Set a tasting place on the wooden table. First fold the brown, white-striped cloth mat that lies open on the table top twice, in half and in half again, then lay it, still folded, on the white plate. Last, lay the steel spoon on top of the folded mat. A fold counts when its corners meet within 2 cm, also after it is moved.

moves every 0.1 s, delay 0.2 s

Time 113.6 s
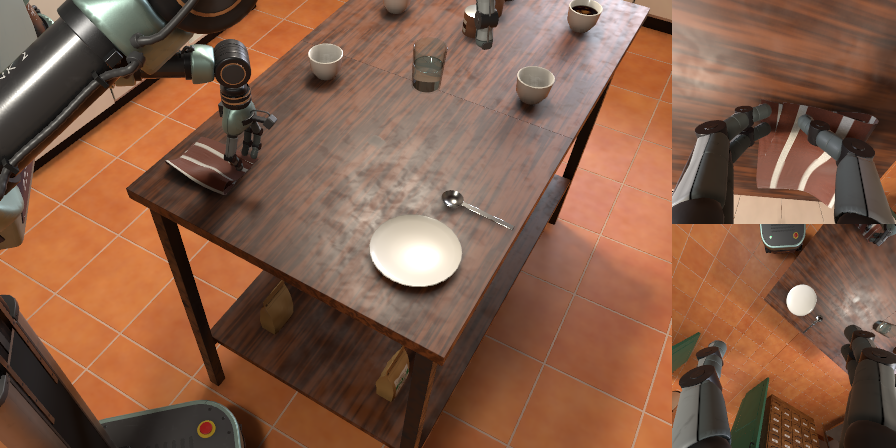C549 R531588411500600500478500598126t500425646i512574647m488574647e469555369 L445731500498600496461496408029t500524645i512479646m488478646e370656483

L500504502i500504500m500504501
L499503502498500501500t500495500m500503501
L499503501t500499500i500499501m500498501
Lt500493498i500504499m500503499
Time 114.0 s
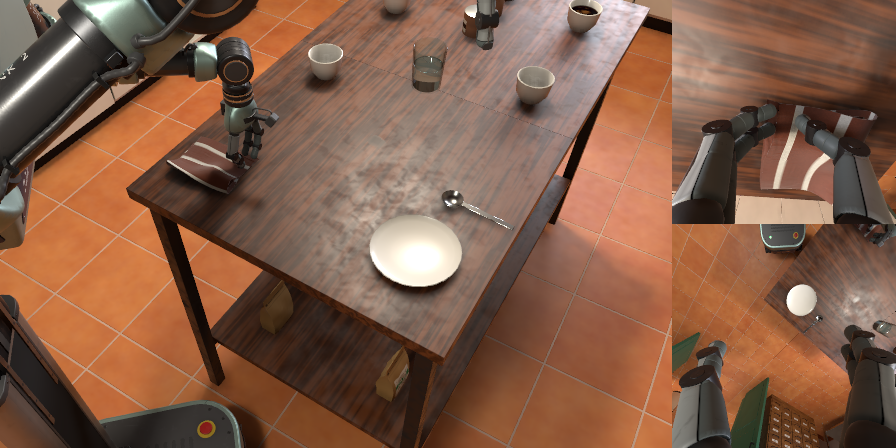C549 R531588411500600500478500598126t500425646i512574647m488574647e469555369 L446731501498600495461494408020t500521646i512484646m488484646e372656484

Lt500486495i500508497m500507498
Lt500483493i500511496m500510497
L498497499
L498490499t500492497
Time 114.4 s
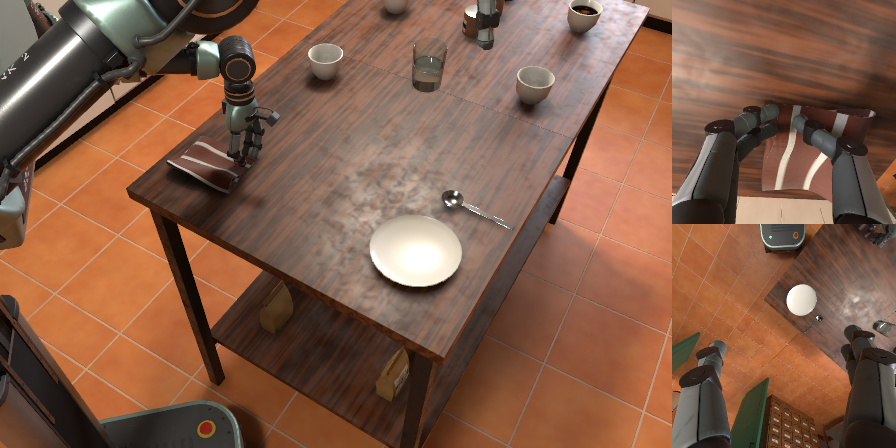C549 R531588411500600500478500598126t500425646i512574647m488574647e469555369 L446731502497600493461493408010t500515644i512489645m488487645e373656484

L498481498500499500500t500497500i500503500m500503500
L498476497500497500500t500510506i500491504m500492504
L495479496501494499500
L495489495501495499500t500509504
